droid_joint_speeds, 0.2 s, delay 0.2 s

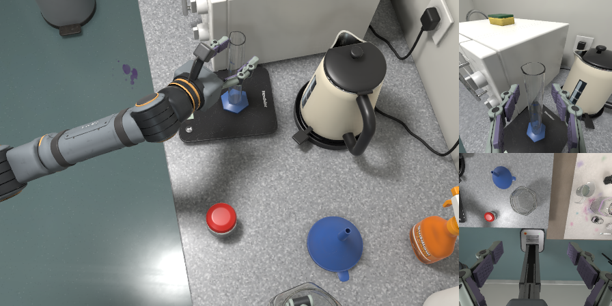R joints 114 -17 4 7 -116 19, 612 -36 441, 0 0 -100, 0 -100 0, 106. L joints 19 32 96 -14 -62 46, 653 512 218, 72 60 -34, 64 -77 0, 58. Torso joints 800. Camera 524 1 1060, 8 35 -93, 98 -21 1

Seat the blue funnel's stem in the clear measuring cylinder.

[0.02, 0.00, -0.04, 0.01, 0.02, 0.00, 0.00, -0.22, 0.03, 0.37, -0.02, -0.21, 0.08, 0.37, 0.000]
